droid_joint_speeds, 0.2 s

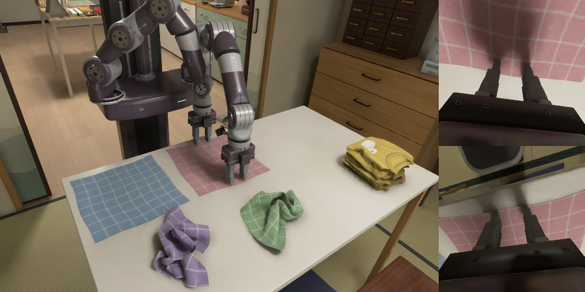R joints -49 41 1 119 0 20 54, 295 80 798, 0 -1 -100, 7 100 -1, 40. L joints -15 52 10 73 -1 44 11, 547 62 799, 2 0 -100, 7 100 0, 40. Torso joints 627. Base. Camera 1132 -415 1420, -68 47 -56, 55 84 4

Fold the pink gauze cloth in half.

[-0.01, 0.05, 0.02, -0.02, 0.00, -0.05, 0.01, 0.58, 0.00, 0.03, 0.03, 0.01, 0.00, -0.06, 0.00, 0.58, 0.000, 0.000, 0.000, 0.00]
